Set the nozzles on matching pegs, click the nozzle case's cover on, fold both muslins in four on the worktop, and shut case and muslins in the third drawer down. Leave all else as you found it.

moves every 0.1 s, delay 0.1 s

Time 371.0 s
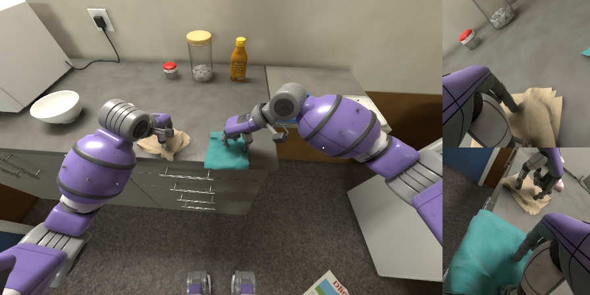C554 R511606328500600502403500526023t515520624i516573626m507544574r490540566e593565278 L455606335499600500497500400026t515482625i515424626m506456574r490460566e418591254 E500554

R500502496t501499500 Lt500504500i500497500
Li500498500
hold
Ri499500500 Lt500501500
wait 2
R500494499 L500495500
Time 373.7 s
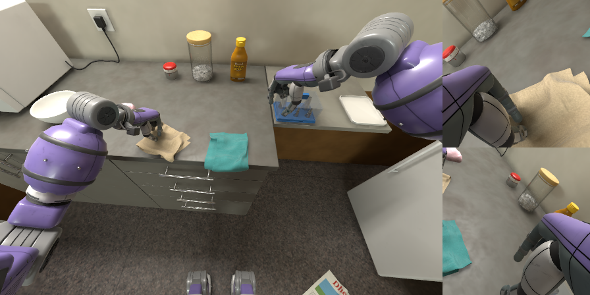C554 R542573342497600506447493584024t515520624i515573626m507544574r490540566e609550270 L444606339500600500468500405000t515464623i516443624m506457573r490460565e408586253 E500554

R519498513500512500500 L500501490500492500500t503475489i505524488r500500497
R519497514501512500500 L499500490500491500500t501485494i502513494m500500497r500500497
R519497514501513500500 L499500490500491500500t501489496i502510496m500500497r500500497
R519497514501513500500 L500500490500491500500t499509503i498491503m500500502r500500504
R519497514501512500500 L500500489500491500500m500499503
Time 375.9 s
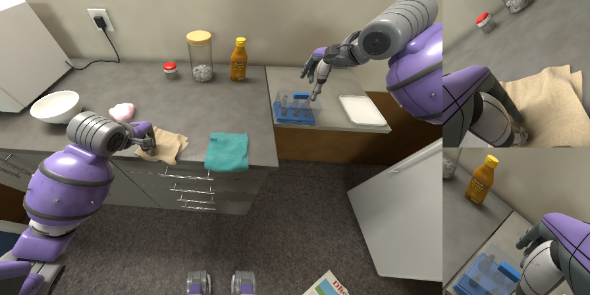C554 R565570359500599510496490599079t515496625i520600626m504578623r490540566e609548272 L443606326500600500506500400004t515467625i516440625m507456574r490459566e412591243 E500554

Rm502518500 Lt500499499
R500500500
hold
Lt499500500
Rt500502501i500498501m500499500 L500501500
R501501502 L500501499500499500500
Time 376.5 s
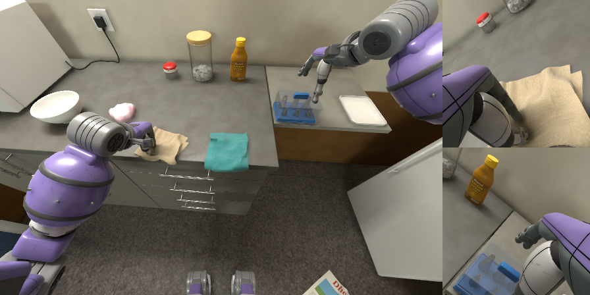C554 R565570359500599510496490599096t515488623i524606624m506606625r490540566e609548272 L443606326500600500506500400004t515467624i516440625m507456574r490459566e412592243 E500554

R502503504499501500500t500505502i500498501m500497500 L500501497500498500500
R502504506498502500500t500505501i500497501 L500501495499496500500
R502505507498502500500t500518504i499490503m500490501r500500498 L499501493499495500500
R503505508498501500500t500503500i500497500m500496500r501500500 L499501493500494500500
R503506508498502500500t500502499i500496499m500496500r500500501 L500501493500494500500
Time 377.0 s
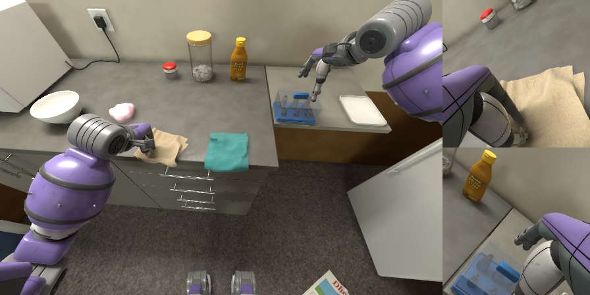C554 R566571361500600508498492600090t515496625i524600626m506601626r490540566e607548273 L443606324500600500512500401004t515467624i516440625m507456574r490459566e413592241 E500554

R503505508t500496498i500501498m500496499r500500501 L500501493500494500500
R503506508499502500500t500501498i500497499 L500501493500494500500t501500500
R504505508498502500500t500503499i500495500m500495500 L499501494499496501500
R504505508498502500500t500505500i500494500m500495500 L500500496499497501500t500501500i499498500
R503505508498502500500t500505500i500494500m500495500 L500493498501500500500t500501500
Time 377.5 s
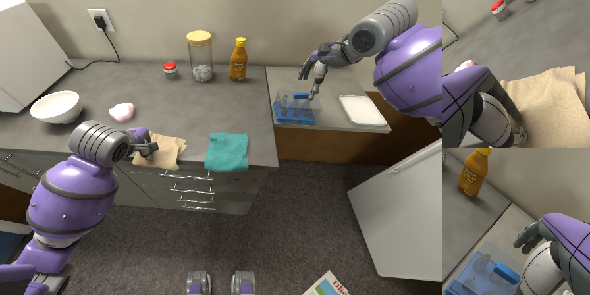C554 R568574365500600505501495600079t515499624i523594625m506594625r490540566e605549276 L443606321500600500522500403004t515467624i516440625m507456574r490459566e415594239 E500554

R503506508t500507500i500495500m500495500 L500484499502503500500t500503500i499496500
R503506507499502500500t500504500i500495500m500495500 L499478500503506500500
R503506507499502500500t500506500i500495500m500495500 L499477501505509500500t500503500i500497500
R502506507499501500500i500495500m500495500 L499483502506511500500t500503500i500498500
R502507505499501500500t500506500i500495500m501495500 L498487502506512500500t500503500i500497500
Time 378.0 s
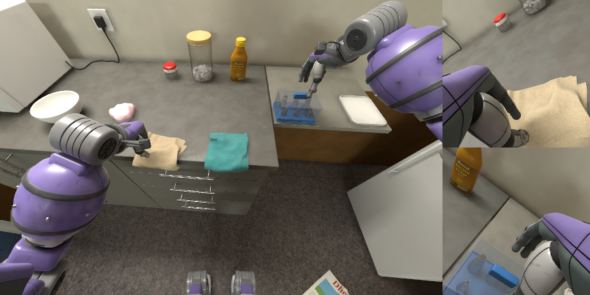C554 R570578370500600502505498600062t515508624i523585625m506585625r490540566e601549280 L443597320500600506513506401009t515470624i515436625m507456574r490459566e411591240 E500554

R502508504499501500500i500495500m501495500 L497489502506512499500t500503500i500497500
R501509503t500504500i500495500m500495500 L498489502506512499500t500503500i500497500
R500509502t500504500i500495500m500495500 L498490502506512499500t500503500i500497500
R500510501t500504500i500495500m500495500 L497490502506512499500t500503500i499497500
R500510501t500504500i500496500m500496500 L497490502506512499500t500504500i499496500
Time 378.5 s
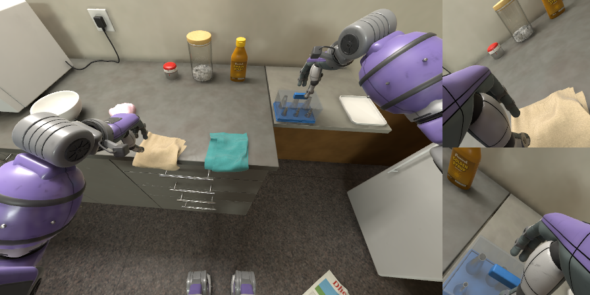C554 R570582371500600500506500600049t515514624i523578625m506578625r490540566e600551280 L442592322503599516493516402015t515474624i515432625m507456574r490459566e405588236 E500554

R500509500t500504500i500496500m500496500 L497490502506511500500i500497500
R501510500t500504500 L498490503506511500500t500504500i500496500
R501510501t500504500i500497500m500497500 L498490502506512499500
R500507501t500505499 L498492502505510499500t500503500
R499504500t501517496i499491498m500492497r500500497 L498495502503506499500i500499500
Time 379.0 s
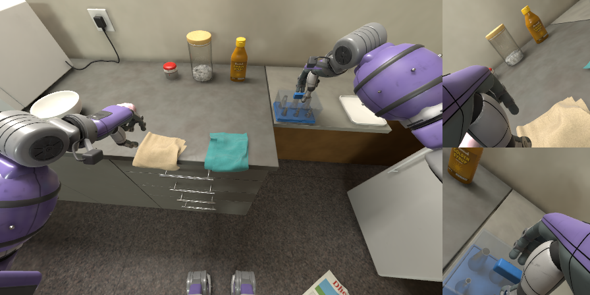C554 R571587372500600500506500600038t515520624i523572625m506572625r490540566e600553280 L441586323508596525471527408023t515479624i515427625m507456574r490459566e399584232 E500554

R500503500t500503500i500499500m500499500r500500499 L499498501
Rt500497501i501502501m500502501r500500501 L500499500501501500500
Ri501505501r500500502
Rr500500501
Rt500501500i500497500m500497500
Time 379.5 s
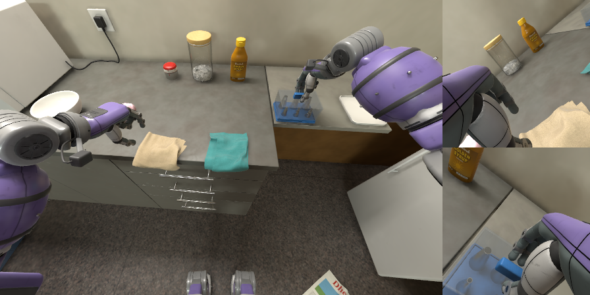C554 R571588372500600500506500600032t515524624i524571625m506571625r490540566e600553280 L440585324511595528466530411025t514481624i515426625m507456574r490459566e398583231 E500554

Rt500505500i500495500m500495500
Ri500495500m500495500
Rt500509499i499496499m500496499r500500499
Rt502524493i498489497m499489496r500500497
Rt504535485i498483494m499484492
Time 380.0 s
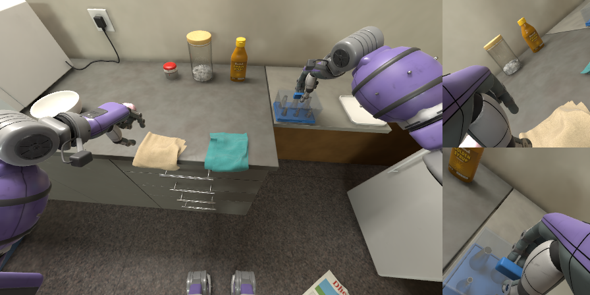C554 R571588372500600500506500600023t515528624i524566625m506566625r490540566e600553280 L440585324511595528466530411025t514481624i515426625m507456574r490459566e398583231 E500554

Rt503523490i499488496m499489495r500500497
Rt504530484i498485494m500486493r500500497
hold
Rt504531484i498482493m499484493r500500497
Rr500500497
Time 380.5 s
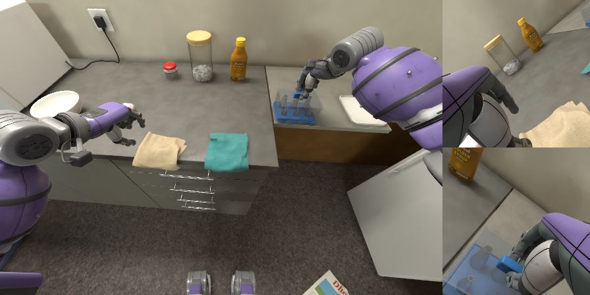C554 R571588372500600500506500600008t516538622i523561624m507561623r490540561e600553279 L440585324511595528466530411025t514481624i515426625m507456574r490459566e398583231 E500554

R500497500
R500494500t504532483r500501497
R500490501
R500487500
R499486500r500501499
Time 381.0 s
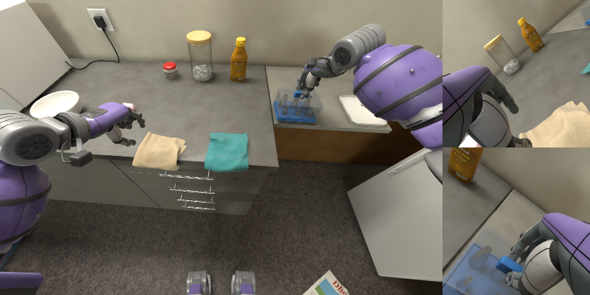C554 R571587372500600500506500600008t516537622i524560624m505560624r490541557e600553279 L440585324511595528466530411025t514481624i515426625m507456574r490459566e398583231 E500554

R500486500
R500489500
R500492500
hold
hold
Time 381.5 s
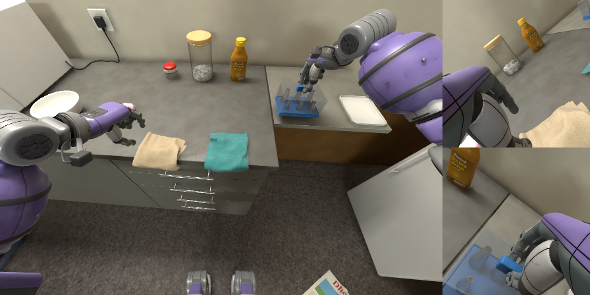C554 R571581372500600500506500600008t516537622i524560624m505560624r490542556e600551281 L440585324511595528466530411025t514481624i515426625m507456574r490459566e398583231 E500554

hold
hold
hold
hold
R498498496500497500500
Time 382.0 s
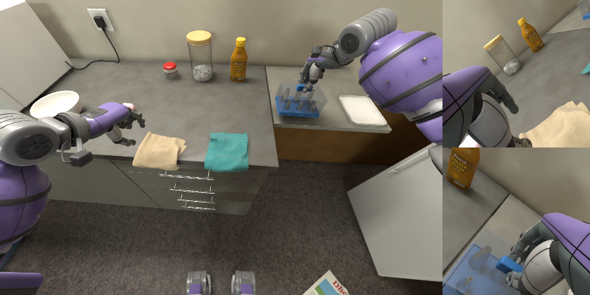C554 R571581372500600500506500600008t516537622i524560624m505560624r490542556e600551281 L440585324511595528466530411025t514481624i515426625m507456574r490459566e398583231 E500554

R497497493500494499500
R496497490500490500500
R494497488500487500500e510496491
R493496486500486500500
R494496486500487500500
